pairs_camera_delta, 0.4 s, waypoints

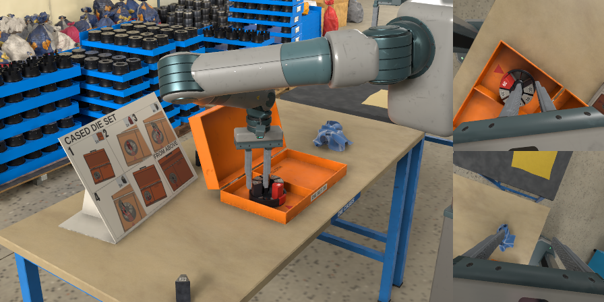R 589 -394 1958, 0 91 41, 90 18 -40, 128. L 88 92 1588, 0 92 40, -99 6 -13, 37. Base. Camera 1589, 0 -92 -40

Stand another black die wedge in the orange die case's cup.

R: position x=+0 y=+0 z=+0 | L: position x=+0 y=-9 z=-4 rotation rx=-0.1 ry=-0.1 rz=+0.2
